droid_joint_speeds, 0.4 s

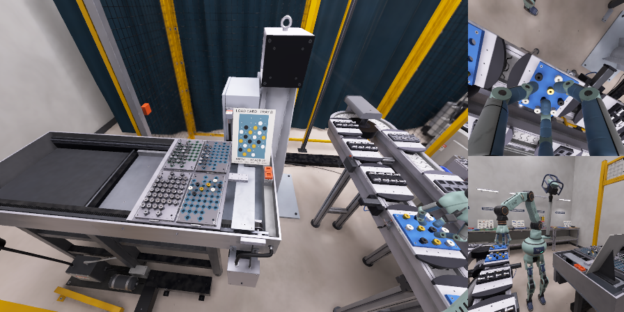R joints 53 28 92 6 57 -50, 320 -415 102, 0 1 -100, 99 -10 0, 29, tips 0 -23 147, 19 12 146, -20 11 146. Torso joints 302. Base. Camera 54 211 626, 75 1 -66, 2 -100 0

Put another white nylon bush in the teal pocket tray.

[0.23, 0.35, -0.50, 0.01, 0.17, -0.07, 0.80, 0.000, 0.000, 0.000, 0.000, 0.000, 0.000, 0.000, 0.000, 0.000, 0.000, 0.000, 0.000, 0.000]
